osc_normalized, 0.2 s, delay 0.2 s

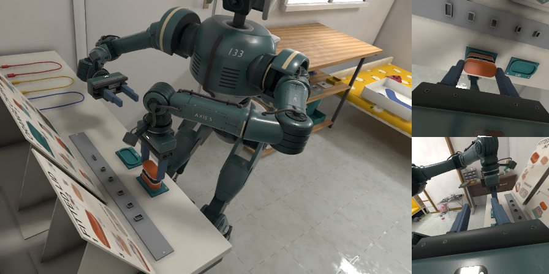R 389 -111 941, 14 99 0, 99 -14 -1, 45. L 467 71 850, 0 0 -100, -26 -96 0, 67. Base. Camera 959 471 1429, -72 -38 -58, -57 80 17

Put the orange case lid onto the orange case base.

[0.000, 0.000, 0.000, 0.000, 0.000, 0.000, 0.19, -0.004, 0.002, -0.040, 0.000, 0.000, 0.000, -0.04, 0.000, 0.000, 0.000]
